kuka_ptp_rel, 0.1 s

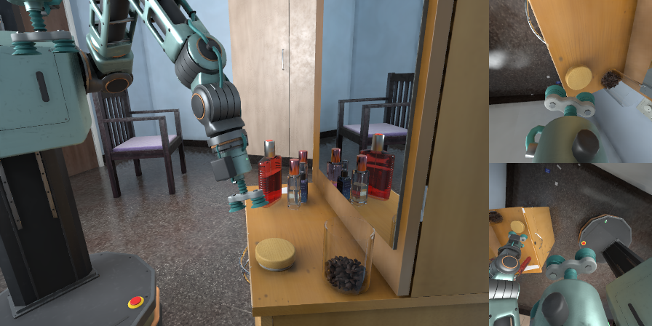R joints 142 2 67 91 65 -52 36, 460 14 961, -1 4 -100, -57 -82 -3, 40. L joints 128 -10 -8 100 -11 -8 -67, 622 223 697, 35 0 -94, 91 25 34, 0. Torso joints 457. Camera 927 -92 913, -67 68 -29, 72 69 -5

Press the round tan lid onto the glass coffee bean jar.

L: PTP_REL {A1 -2.52, A2 0.34, A3 -0.12, A4 -4.37, A5 -0.08, A6 -5.99, A7 0.34}
